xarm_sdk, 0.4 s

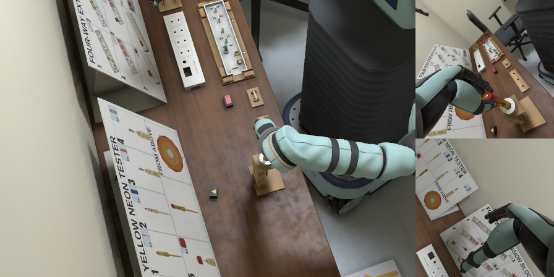R 518 -180 1167, 0 0 -100, 100 0 0, 81, tips 13 -10 103, 18 89 104, 3 90 105. L 524 175 996, 0 -1 -100, 16 99 -1, 11, tips 13 -27 105, 20 -50 105, 5 -51 105. Base. Camera 922 689 2380, -19 -39 -90, -82 56 -7
right.set_servo_cartesian([518.3, -179.7, 1167.1, -179.9, 0.0, 89.9])
right.set_gripper_position(850)
right.move_thumb(12.6, -10.3, 103.3)
right.move_index(17.8, 89.0, 104.3)
right.move_middle(3.4, 89.6, 105.3)
left.set_servo_cartesian([524.3, 175.0, 996.2, -179.7, -0.2, 170.8])
left.set_gripper_position(116)
left.move_thumb(12.9, -26.7, 104.5)
left.move_index(20.0, -50.0, 105.5)
left.move_middle(4.8, -50.6, 105.5)
base.move(0.0, 0.0, 0.0)

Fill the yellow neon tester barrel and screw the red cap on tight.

right.set_servo_cartesian([518.6, -180.7, 1166.9, -179.9, 0.0, 90.0])
left.set_servo_cartesian([525.5, 173.1, 996.4, -179.8, -0.2, 149.9])
left.set_gripper_position(0)
left.move_thumb(12.2, -34.0, 102.6)
left.move_index(19.9, -47.1, 104.5)
left.move_middle(4.8, -46.7, 103.5)
base.move(0.0, -0.2, 0.0)
